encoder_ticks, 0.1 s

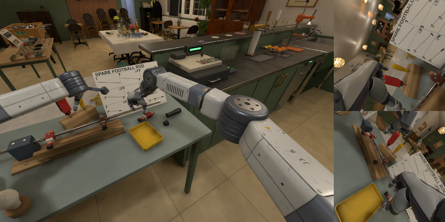R joints 88 -6 -86 44 93 -55 -21, 670 158 177, 9 -3 -100, 38 92 0, 30, tips 15 16 124, 15 77 125, 7 44 74, -10 41 66, -21 39 59. L joints 92 57 -91 94 31 -81 55, 665 439 242, 13 51 -85, -90 -29 -31, 69, tips 15 10 124, 15 -104 124, 6 -44 75, -10 -40 67, -21 -39 62. Torso joints 721. Base. Head 2 38. Camera 136 3 595, 79 3 -62, 4 -100 0
3055,1979,1070,2550,3112,1421,1805,30,15,16,124,15,77,125,7,44,74,-10,41,66,-21,39,59,3098,2696,1010,3117,2406,1130,2675,69,15,10,124,15,-104,124,6,-44,75,-10,-40,67,-21,-39,62,721,0,0,2048,2071,2481

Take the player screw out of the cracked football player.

3055,1979,1070,2550,3112,1421,1804,30,15,16,124,15,77,125,7,44,74,-10,41,66,-21,39,60,3092,2698,999,3128,2382,1146,2663,48,15,-5,123,15,-91,125,6,-43,74,-10,-40,66,-21,-39,60,721,0,0,2048,2070,2481
